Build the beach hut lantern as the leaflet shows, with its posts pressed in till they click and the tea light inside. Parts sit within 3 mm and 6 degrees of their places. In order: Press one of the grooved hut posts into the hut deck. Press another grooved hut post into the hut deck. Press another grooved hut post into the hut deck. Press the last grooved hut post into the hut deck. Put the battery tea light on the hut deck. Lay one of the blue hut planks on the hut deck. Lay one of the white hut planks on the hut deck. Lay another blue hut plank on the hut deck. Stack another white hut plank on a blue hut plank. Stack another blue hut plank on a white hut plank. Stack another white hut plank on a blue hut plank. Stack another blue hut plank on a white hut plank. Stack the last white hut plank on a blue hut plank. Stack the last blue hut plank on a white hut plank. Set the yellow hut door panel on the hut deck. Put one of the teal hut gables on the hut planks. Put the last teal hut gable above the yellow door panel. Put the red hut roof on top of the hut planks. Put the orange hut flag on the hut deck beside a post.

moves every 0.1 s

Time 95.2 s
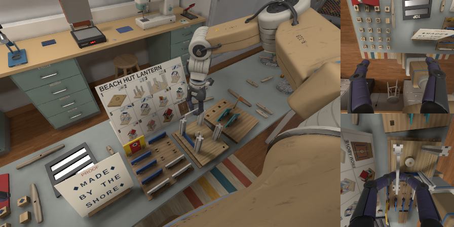C548 R524629374502600498555497417000t500492645i500508645e561532349 L403580263500600500579500561126t500575646i500426647e381503216 E462548

R501505499
R500505499
R500504499
hold
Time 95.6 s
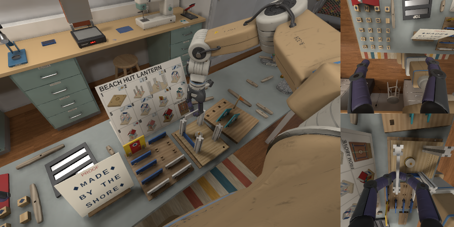C548 R524631374502600498555497417000t500492645i500508645e561533349 L403580263500600500579500561126t500575646i500426647e381503216 E462548

hold
hold
R501511498
R501522499
R500527499
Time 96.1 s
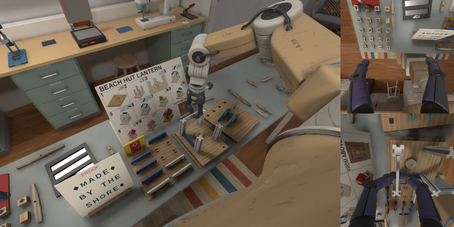C548 R524634374502600498555497417000t500492645i500508645e560536349 L403580263500600500579500561126t500575646i500426647e381503216 E462548

R500528499
R500529499
R500528499
R500526499
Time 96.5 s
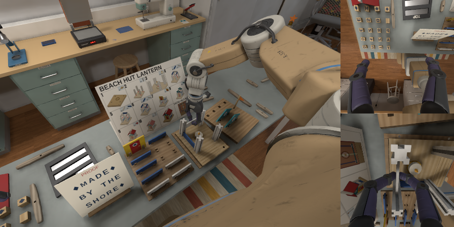C548 R524648374502600497555497417000t500492645i500508645e556543349 L403580263500600500579500561126t500575646i500426647e381503216 E462548

R501524499
R501517498
R500509498t500512495i500483492
R500504499t500504499i500494498
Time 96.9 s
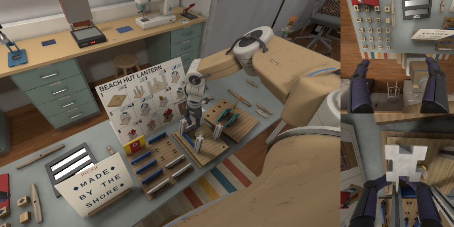C548 R524655374502600497555497417000t500492645i500508646e553548348 L403580263500600500579500561126t500575646i500426647e381503216 E462548

Rt500499500i500501500
Rt500497500i500503500
Rt500495499i500504499
hold
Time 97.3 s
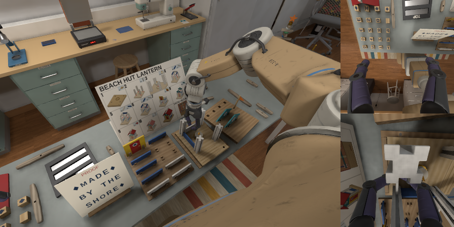C548 R524656374502600498555497417007t500488645i500511646e553549349 L403580263500600500579500561126t500575646i500426647e381503216 E462548

Rt500497500i500503500
Rt500498501i500503501
Rt500498501
Ri500502501
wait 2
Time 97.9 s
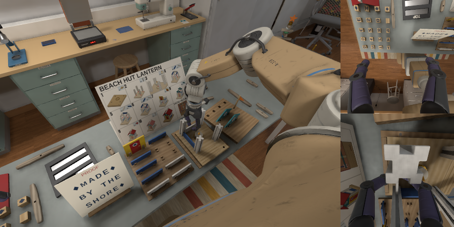C548 R524656374502600498555497417015t500484646i500515646e553549348 L403580263500600500579500561126t500575646i500426647e381503216 E462548

R500485499
R499469499
R496459497t500499500
R493453496
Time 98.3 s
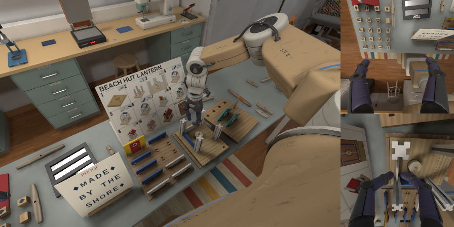C548 R523642373501600498555498417015t500484646i500515646e557541349 L403580263500600500579500561126t500575646i500426647e381503216 E462548

R488451495e501468502
R483454492
R473465489500500500500
R463479485
